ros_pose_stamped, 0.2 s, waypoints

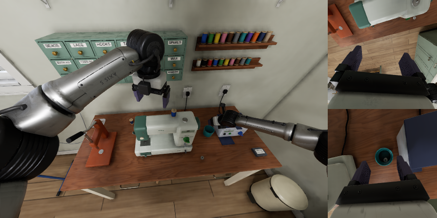R 565 -510 170, 50 -15 -85, -28 -96 0, 67. L 543 -85 510, 2 -3 -100, -62 -78 1, 94. Base. Camera 237 -26 770, 67 -23 -71, -32 -95 0
right_pose: {position: {x: 0.5654, y: -0.5103, z: 0.1697}, orientation: {x: 0.954, y: -0.133, z: 0.267, w: 0.039}}
right_gripper: {position: 0.0671}
left_pose: {position: {x: 0.5434, y: -0.0854, z: 0.5097}, orientation: {x: 0.944, y: -0.330, z: 0.014, w: 0.012}}
left_gripper: {position: 0.0940}
base: {forward: 0.0000, left: 0.0000, turn_left: 0.000}

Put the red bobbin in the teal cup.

right_pose: {position: {x: 0.5623, y: -0.5083, z: 0.1773}, orientation: {x: 0.945, y: -0.133, z: 0.296, w: 0.041}}
right_gripper: {position: 0.0940}
left_pose: {position: {x: 0.5434, y: -0.0853, z: 0.5097}, orientation: {x: 0.944, y: -0.330, z: 0.014, w: 0.012}}
base: {forward: 0.0000, left: 0.0001, turn_left: 0.000}
